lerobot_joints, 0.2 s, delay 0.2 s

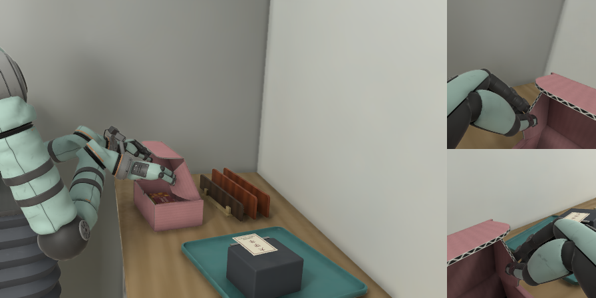R joints 20 11 -53 111 -11 -114 170, 446 -58 990, 82 27 -51, 39 -91 14, 0, tips 15 33 104, 17 46 105, 3 42 104. L joints 6 19 -34 121 -14 -78 140, 465 139 992, 75 -42 -50, -56 -82 -14, 0, tips 14 -33 104, 17 -45 106, 4 -43 103. Torso joints 341. Base. Camera -22 -1098 1371, 50 83 -25, 86 -50 5
{"right_j1.pos": 20.0, "right_j2.pos": 11.2, "right_j3.pos": -53.1, "right_j4.pos": 111.3, "right_j5.pos": -11.3, "right_j6.pos": -114.0, "right_j7.pos": 170.4, "right_grip.pos": 0, "right_thumb_x.pos": 14.8, "right_thumb_y.pos": 33.2, "right_thumb_z.pos": 104.2, "right_index_x.pos": 16.9, "right_index_y.pos": 45.9, "right_index_z.pos": 105.1, "right_middle_x.pos": 3.2, "right_middle_y.pos": 42.2, "right_middle_z.pos": 104.4, "left_j1.pos": 6.5, "left_j2.pos": 19.0, "left_j3.pos": -33.8, "left_j4.pos": 121.2, "left_j5.pos": -14.4, "left_j6.pos": -78.4, "left_j7.pos": 140.1, "left_grip.pos": 0, "left_thumb_x.pos": 13.9, "left_thumb_y.pos": -32.9, "left_thumb_z.pos": 104.5, "left_index_x.pos": 16.6, "left_index_y.pos": -45.5, "left_index_z.pos": 106.3, "left_middle_x.pos": 3.9, "left_middle_y.pos": -42.6, "left_middle_z.pos": 103.3, "t1.pos": 340.6, "forward.pos": 0.0, "left.pos": 0.0, "turn_left.pos": 0.0}

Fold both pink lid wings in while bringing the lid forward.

{"right_j1.pos": 15.5, "right_j2.pos": 14.4, "right_j3.pos": -57.2, "right_j4.pos": 108.2, "right_j5.pos": -23.6, "right_j6.pos": -102.3, "right_j7.pos": 171.9, "right_grip.pos": 0, "right_thumb_x.pos": 12.9, "right_thumb_y.pos": 51.2, "right_thumb_z.pos": 96.2, "right_index_x.pos": 16.8, "right_index_y.pos": 33.5, "right_index_z.pos": 99.6, "right_middle_x.pos": 3.5, "right_middle_y.pos": 38.9, "right_middle_z.pos": 102.8, "left_j1.pos": 3.1, "left_j2.pos": 25.3, "left_j3.pos": -38.4, "left_j4.pos": 117.1, "left_j5.pos": -26.6, "left_j6.pos": -65.3, "left_j7.pos": 147.6, "left_grip.pos": 0, "left_thumb_x.pos": 11.8, "left_thumb_y.pos": -52.6, "left_thumb_z.pos": 95.4, "left_index_x.pos": 16.3, "left_index_y.pos": -27.7, "left_index_z.pos": 98.4, "left_middle_x.pos": 3.8, "left_middle_y.pos": -39.6, "left_middle_z.pos": 102.3, "t1.pos": 340.7, "forward.pos": 0.1, "left.pos": -0.1, "turn_left.pos": 0.0}
